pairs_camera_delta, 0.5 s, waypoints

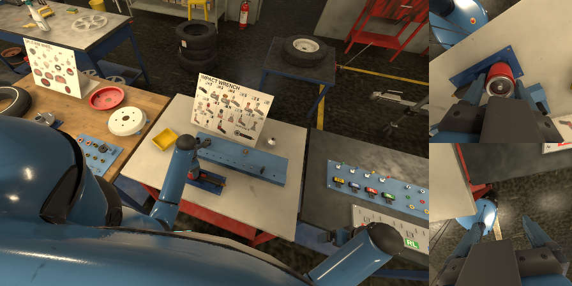R 440 372 655, -1 55 83, 94 29 -18, 94. L -108 126 865, -1 55 83, -50 -72 47, 65. Base. Camera 1724, 1 -55 -83

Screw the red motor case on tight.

R: position x=+0 y=+0 z=+0 rotation rx=+0.0 ry=+0.1 rz=-0.1 | L: position x=+0 y=-1 z=+0 rotation rx=+0.2 ry=-18.5 rz=-28.4 grip=-16 | base forward=+0 left=+0 turn_left=+0.0
